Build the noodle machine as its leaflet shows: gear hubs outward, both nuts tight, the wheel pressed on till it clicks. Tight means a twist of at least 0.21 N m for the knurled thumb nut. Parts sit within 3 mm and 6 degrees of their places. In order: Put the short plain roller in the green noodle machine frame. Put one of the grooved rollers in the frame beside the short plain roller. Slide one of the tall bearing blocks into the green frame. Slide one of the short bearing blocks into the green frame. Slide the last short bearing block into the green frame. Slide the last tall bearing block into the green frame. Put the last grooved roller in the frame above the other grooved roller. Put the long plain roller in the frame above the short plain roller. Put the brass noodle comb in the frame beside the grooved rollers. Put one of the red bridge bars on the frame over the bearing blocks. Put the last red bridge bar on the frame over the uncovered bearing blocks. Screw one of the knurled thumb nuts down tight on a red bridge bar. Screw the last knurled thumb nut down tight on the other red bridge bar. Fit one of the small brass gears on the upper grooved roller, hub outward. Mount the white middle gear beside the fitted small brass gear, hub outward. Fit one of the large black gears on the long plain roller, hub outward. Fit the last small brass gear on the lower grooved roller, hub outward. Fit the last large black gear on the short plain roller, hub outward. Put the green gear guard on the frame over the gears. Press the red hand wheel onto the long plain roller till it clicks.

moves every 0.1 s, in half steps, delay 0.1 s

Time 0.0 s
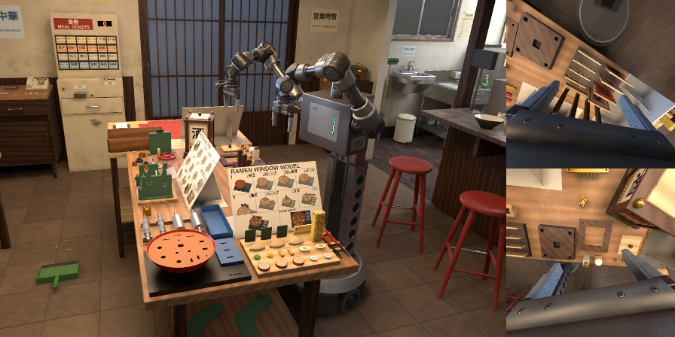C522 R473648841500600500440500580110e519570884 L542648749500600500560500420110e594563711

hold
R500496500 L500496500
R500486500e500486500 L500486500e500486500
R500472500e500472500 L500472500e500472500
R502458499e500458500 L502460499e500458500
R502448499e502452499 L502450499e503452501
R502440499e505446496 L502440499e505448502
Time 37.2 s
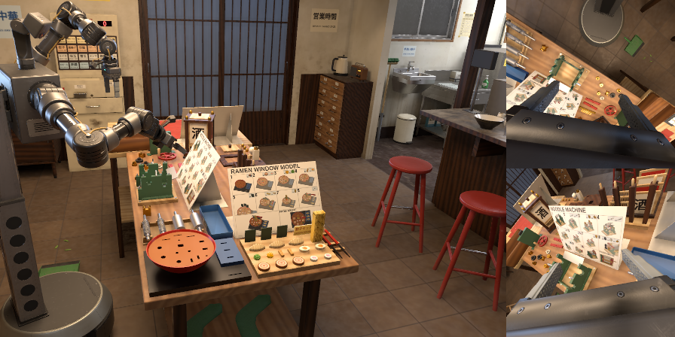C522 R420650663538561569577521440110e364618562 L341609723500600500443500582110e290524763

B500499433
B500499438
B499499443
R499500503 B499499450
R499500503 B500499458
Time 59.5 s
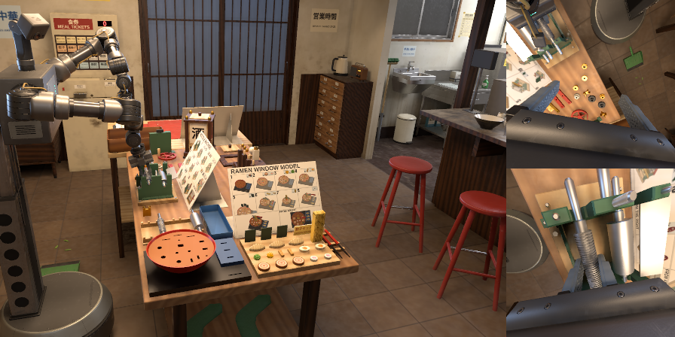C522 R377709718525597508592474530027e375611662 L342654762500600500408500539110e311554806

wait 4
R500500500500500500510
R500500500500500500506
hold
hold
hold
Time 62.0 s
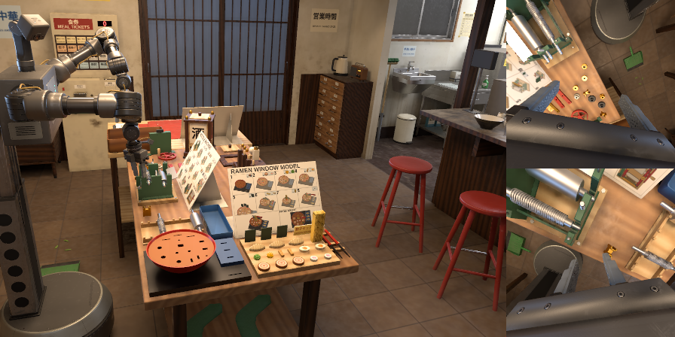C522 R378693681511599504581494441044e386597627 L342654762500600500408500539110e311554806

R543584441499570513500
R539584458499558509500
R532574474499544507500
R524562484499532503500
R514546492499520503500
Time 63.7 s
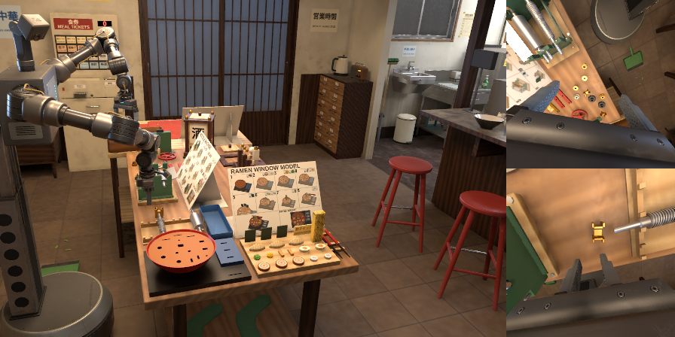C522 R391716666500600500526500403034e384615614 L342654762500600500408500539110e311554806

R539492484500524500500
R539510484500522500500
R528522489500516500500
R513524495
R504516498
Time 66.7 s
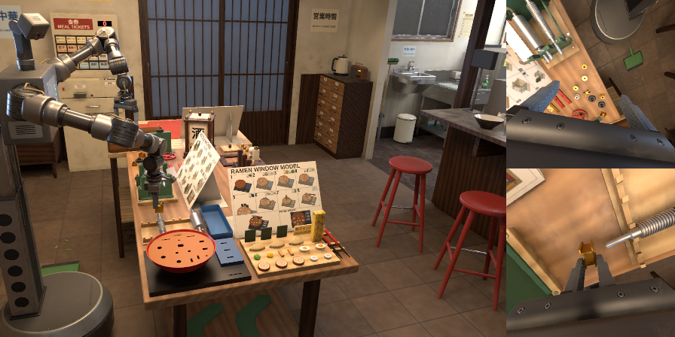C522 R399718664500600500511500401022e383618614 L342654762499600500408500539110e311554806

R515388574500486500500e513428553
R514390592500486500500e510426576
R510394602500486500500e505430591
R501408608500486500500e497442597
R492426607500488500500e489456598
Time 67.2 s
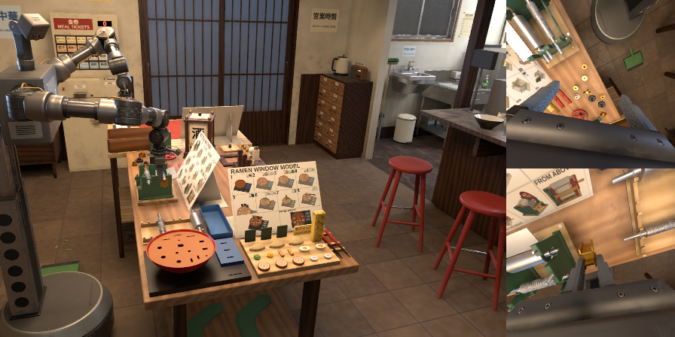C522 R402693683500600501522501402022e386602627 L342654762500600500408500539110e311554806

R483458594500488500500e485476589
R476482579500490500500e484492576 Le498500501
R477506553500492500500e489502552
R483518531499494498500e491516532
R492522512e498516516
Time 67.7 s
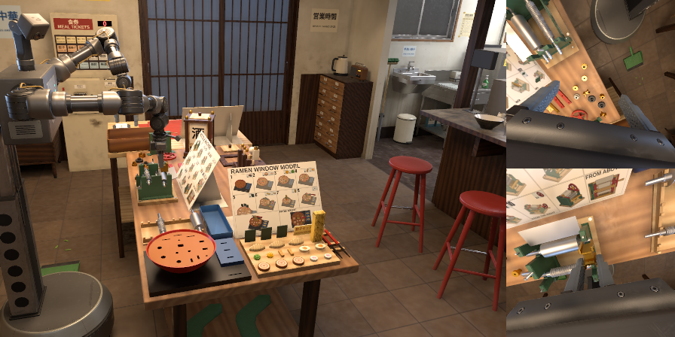C522 R397687703500600500530500405022e382597648 L342654762500600500408500539110e311554806

R495528504e497520508
R500520500e499512503
Re501508502
hold
hold
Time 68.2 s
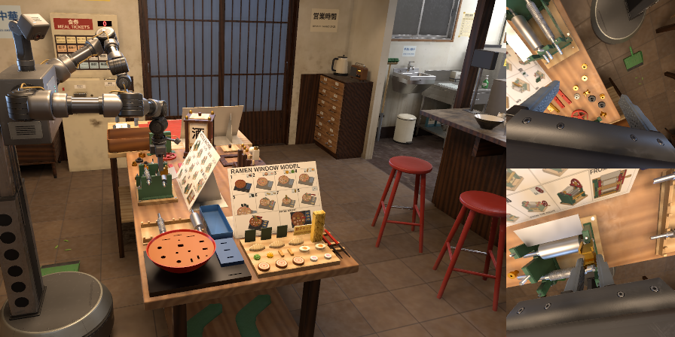C522 R397691703500600500531500405022e382600649 L342654762500600500408500539110e311554806

hold
R499498498
hold
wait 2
R500500500
R500504500503502501500
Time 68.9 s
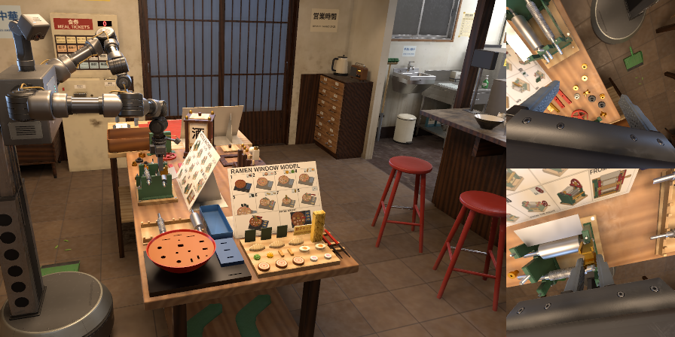C522 R397691703500600500531500405022e382600649 L342654762500600500408500539110e311554806

R499510498
R501512497
R500512500
R500510500
R498512501
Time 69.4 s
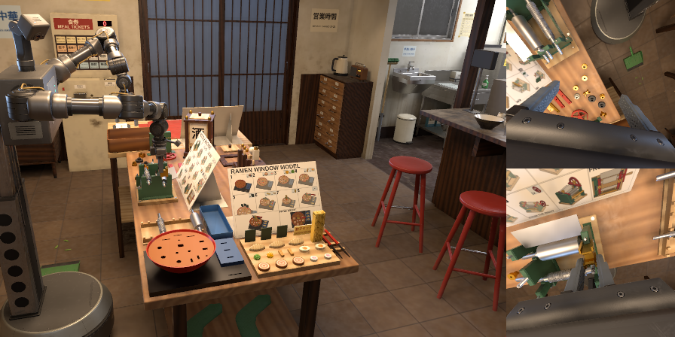C522 R397693703499600501530501405022e382602648 L342654762500600500408500539110e311554806

R500512500
R500512500
R500510500
R500510500
R500510500
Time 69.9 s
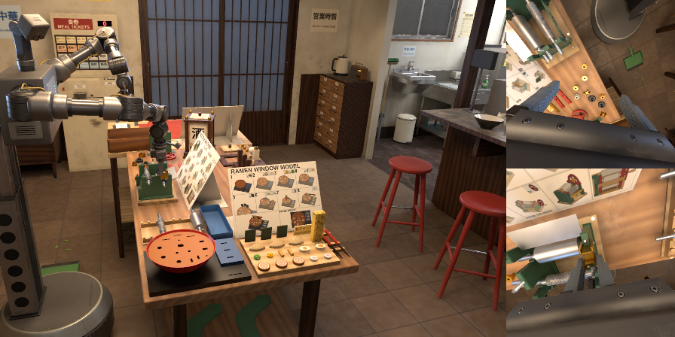C522 R397696703500600501530501405022e381604649 L342654762500600500408500539110e311554806

R500512500
R500512500
R500512500
R500512500
R500512500
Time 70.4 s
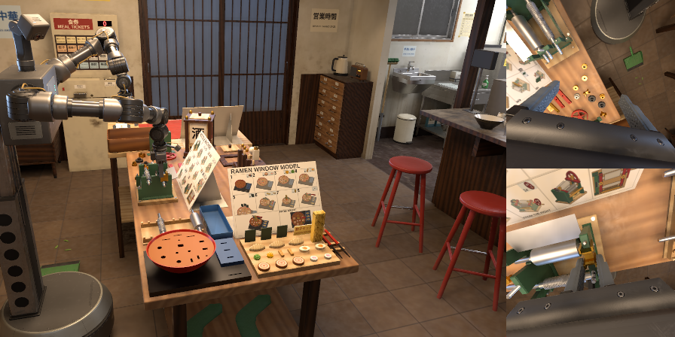C522 R397699703500600501530501405022e381606649 L342654762500600500408500539110e311554806

R500510500
R500510500
R500510500
R500512500
R500512500
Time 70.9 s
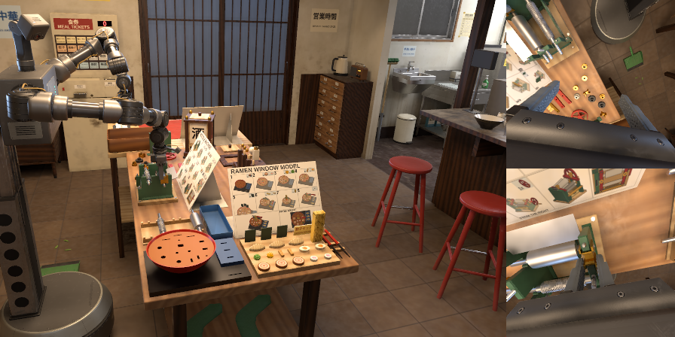C522 R397702703500600501530501405022e381608649 L342654762500600500408500539110e311554806

R500510500
hold
hold
R500498500
hold
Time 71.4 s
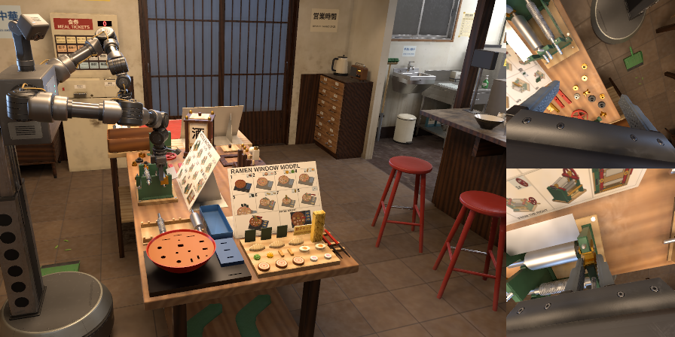C522 R397704703500600501530501405022e381609650 L342654762500600500408500539110e311554806

hold
hold
R500500500500500500510
R500500500500500500508
hold
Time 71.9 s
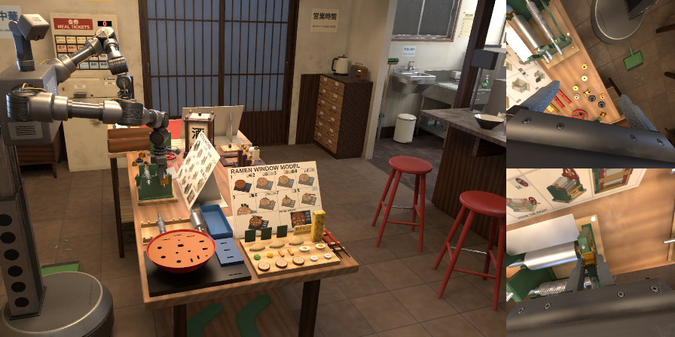C522 R397704703500600501530501405022e381609650 L342654762500600500408500539110e311554806

hold
hold
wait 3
R500482500 L502512514500494500460
R500466500 L502526532500486500460
R502448499500498500500 L503546553500476500460
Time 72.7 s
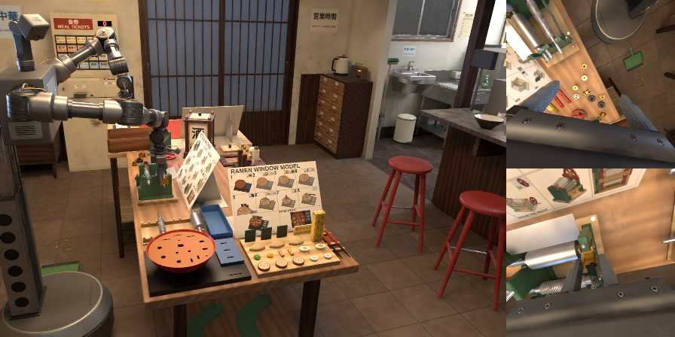C522 R397702703500600501530501405030e381609650 L342655764500600500407500537110e311554807

R500442496498494501500 L501562569499468498460e483570553
R505432485497486499500 L499578587499458498460e474588563
R506428472500476500500e510432468 L495590597500448500468e463604572
R501424445500462500500e513418443 L492594605502438499500e457600563
R493426416500450500500e513418417 L487594605502432499500e448590558
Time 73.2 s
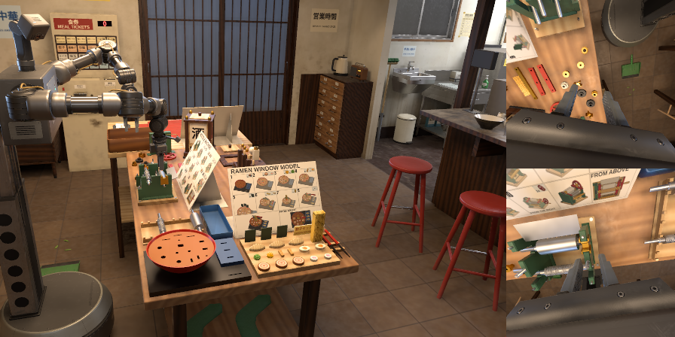C522 R398687700500600501541501409030e383598645 L342672783499600499400499505043e306571819

R480432394500442500500e510428394 L482592607502424499500e440588553
R473442383498440501500e502424389 L475588608502420499500e434580549
R470452387498442501500e494430396 L471584614502418499500e434568540
R472462401498444501500e490446407 L472580615501420497500
R480470420498450501500e489464422 L474576621501426497500
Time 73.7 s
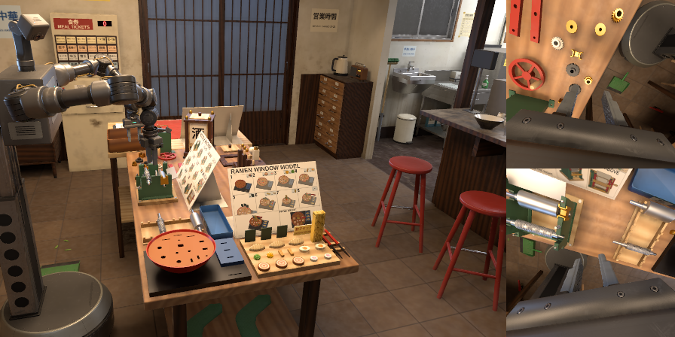C522 R393672675501600500578500437030e384579622 L337694809499600500417499444043e292591831

R489476437498458501500 L478572620501436497500e454558519
R496480454498470501500 L486568616502448499500
R500484468498480501500 L490566610502460499500
R500488485 L498558598501476497500
L499554587
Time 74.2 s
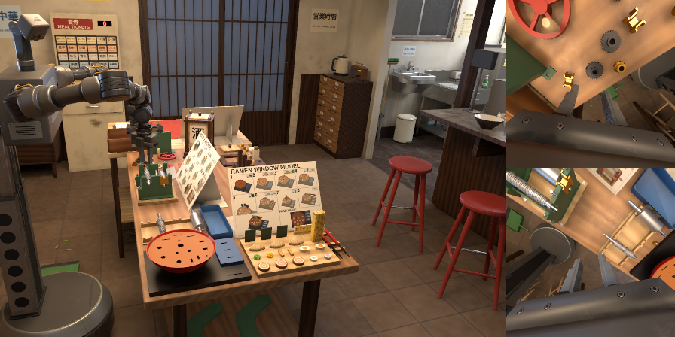C522 R391667662501600500592499461030e382573608 L332711837499600500450500413043e283604835

L503548570
L505544554
L505536533
L504526514
L502514504
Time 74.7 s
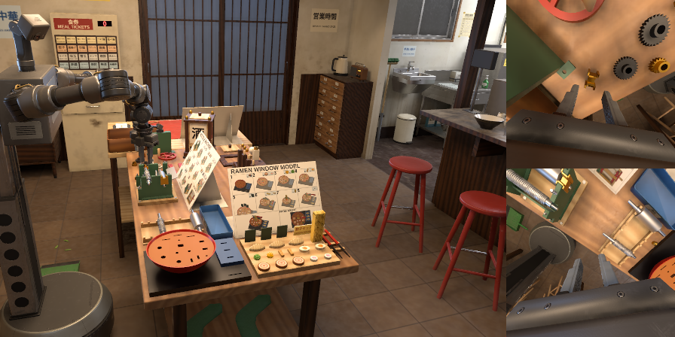C522 R391666662501600500592499461030e381572608 L332722851500600500452500412043e287612833

R499500498 L500506500500498500500
L500500500
hold
hold
hold
hold
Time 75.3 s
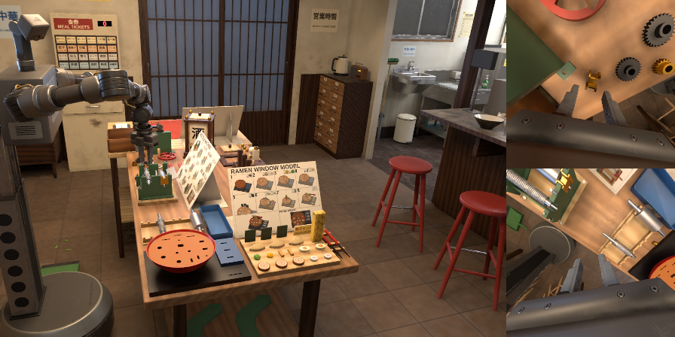C522 R391666662501600500592499461030e381573607 L332723851500600500453500412043e288613832

L499516498500504500500
L497532499500508500500
L497542499
L500538500
L502524499
hold
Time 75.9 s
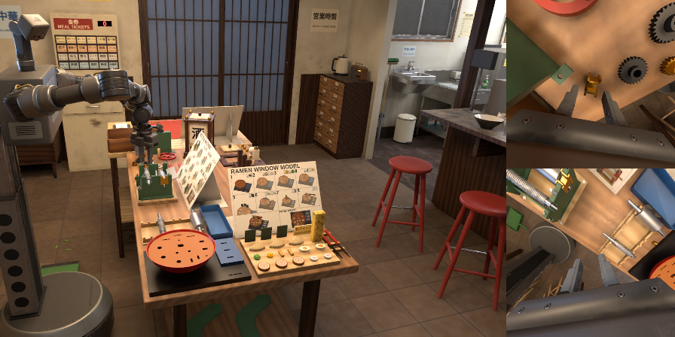C522 R391666662501600500592499461030e381573607 L332730851500600500450500414043e291619830

hold
L497500499500500500460
L499500498500500500460
L500500500500500500460
L500500500500500500461
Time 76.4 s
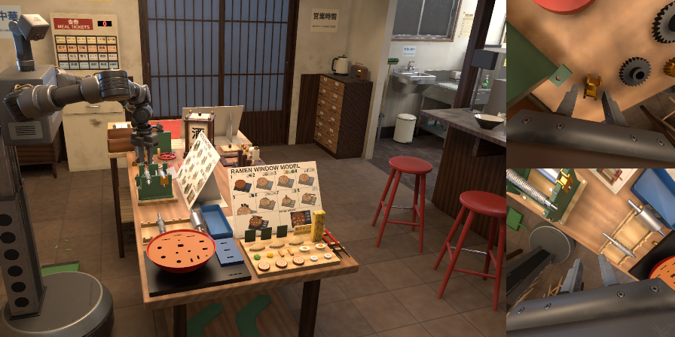C522 R391666662501600500592499461030e381572607 L332731850500600500450500414039e291619830

hold
hold
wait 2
L499486498
L500470496
L506454482
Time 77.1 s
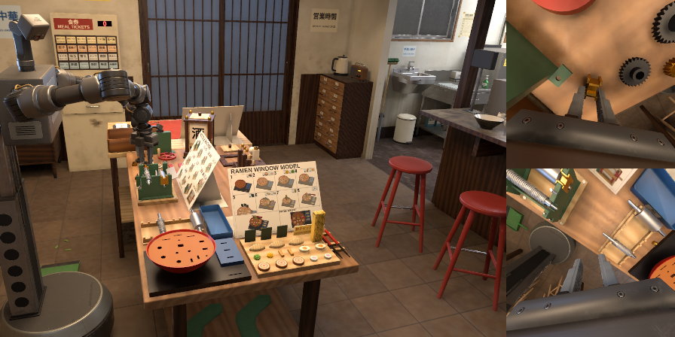C522 R391666662501600499592499461030e381573607 L332730850500600500450500414022e290617831

L509446464500498500500
L514438434500492500500
L516432413500486500500
L521428389500482500500
L525430377498478501500e513462499
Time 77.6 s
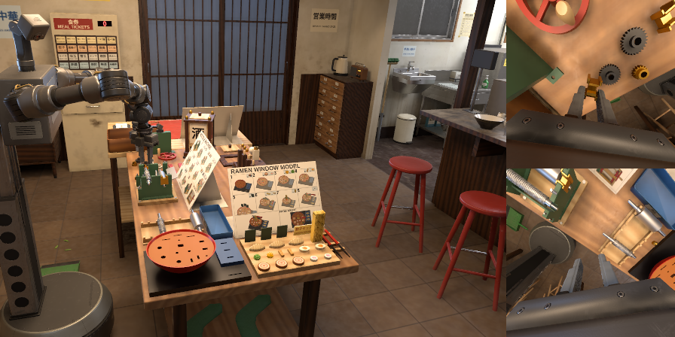C522 R391666662501600499592499461030e381573607 L334718840500600501454501411022e286609833

L527434367498476501500
L530438364498474501500
L531444361500474500500
L533448361500474500500
L533452361498474501500e586482456
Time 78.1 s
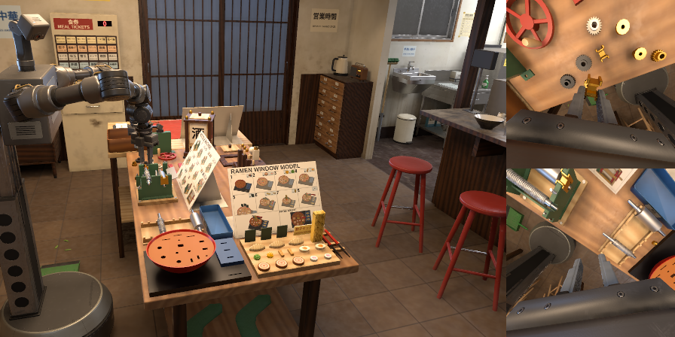C522 R391666662501600499592499461030e381572607 L341702809501600501472501404022e293602831

L535456360498474501500
L539460360498472501500e600476433
Re501494502 L543462359500470500500e604468418
Re500496500 L546466360500470500500e604470407
L546472360500470500500e599472394
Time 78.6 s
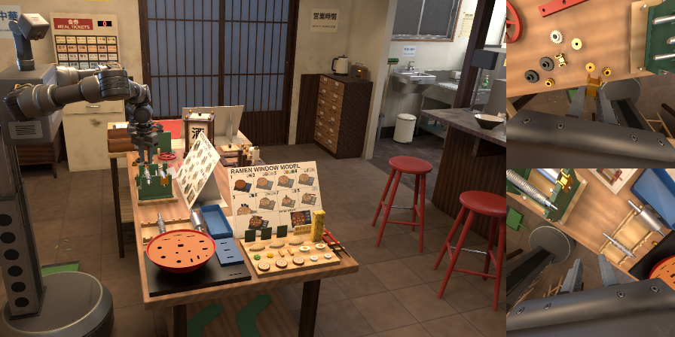C522 R391666662501600500592499461030e382572608 L350691775500600500495500400022e315597817

L550476365498470501500e590474387
L555484371498468501500e580480389
L552498390500470500500
L547508409500474500500
L534522441499480498500
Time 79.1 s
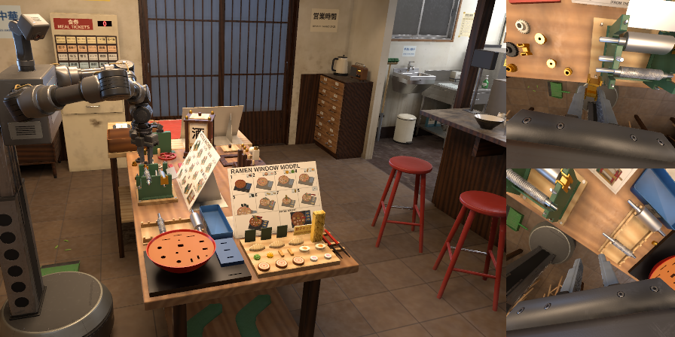C522 R391666662501600500592499461030e381572608 L362687744500600501520501402022e336592792

L522530465499484498500
L510534487
L503534497
L500522500
hold
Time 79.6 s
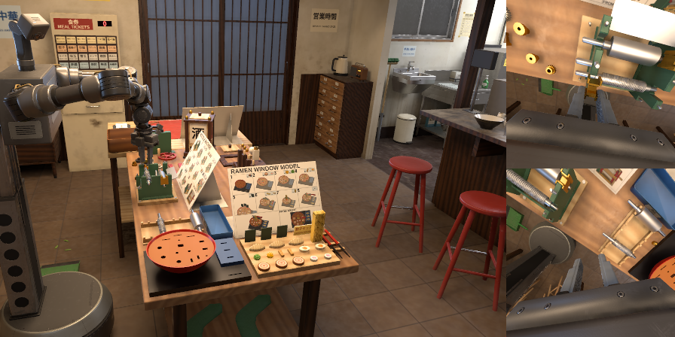C522 R391666662501600500592499461030e381572608 L367694735500600500531500405022e340599782

L498500501
hold
hold
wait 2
L500502500
L500506500499498498500
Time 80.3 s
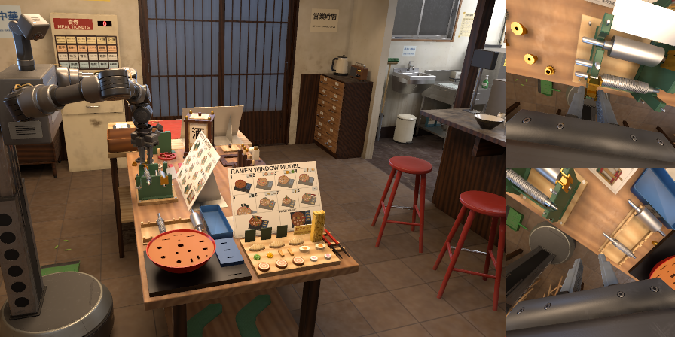C522 R391666662501600500592499461030e381572608 L367695735500600500531500405022e340600782

L500508500
L501510502
L501510502
L500512500
L500498500
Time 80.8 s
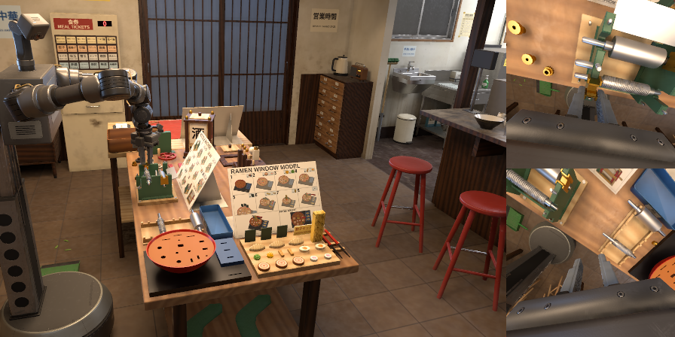C522 R391666662501600500592499461030e381572608 L367697735501600500532500405022e340601783

L500494500
hold
hold
hold
hold
L500492500
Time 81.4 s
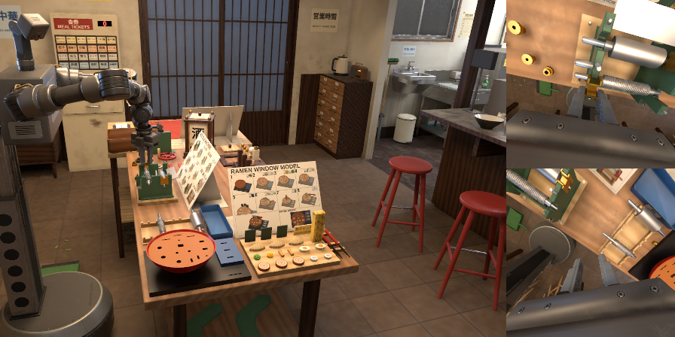C522 R391666662501600500592499461030e381572608 L367697735501600500532500405022e340601783

L498486501502500499500
hold
L500494500
L500498500
hold
hold
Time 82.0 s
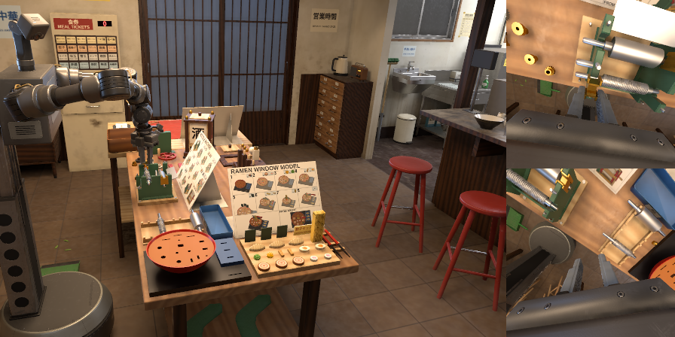C522 R391666662501600500592499461030e381572608 L367695735501600501532500405022e340600783

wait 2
L499502498
L499506498499500498500
L500508500
L501510502
L500510500
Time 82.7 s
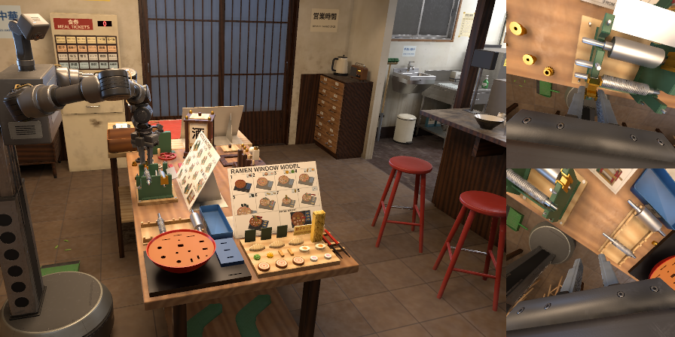C522 R391666662501600500592499461030e381572608 L367696735502600501532500405022e340601783

L499512498
L500512500
L500512500
L500512500
L500512500
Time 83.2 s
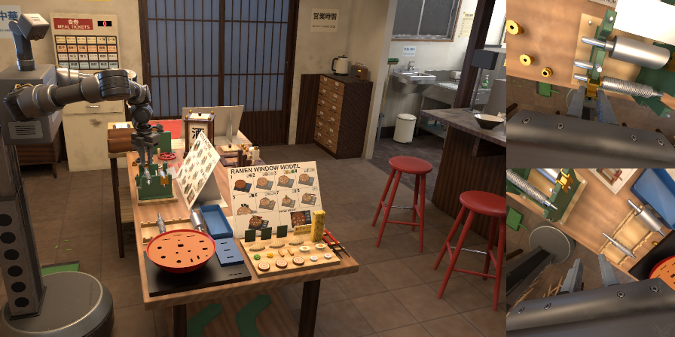C522 R391667662501600500592499461030e381572608 L367700735502600500532500405022e340603782

L500510500
L500510500
L500510500
L501512502
L501510502
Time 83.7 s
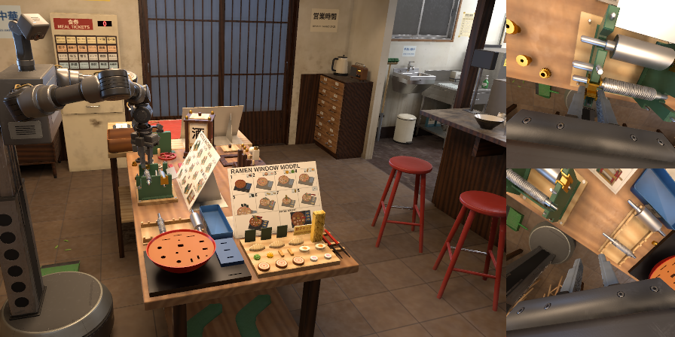C522 R391666662501600500592499461030e381572608 L367702735502600501532500405022e340605782

L500512500
L500510500
hold
L500500500
hold
hold
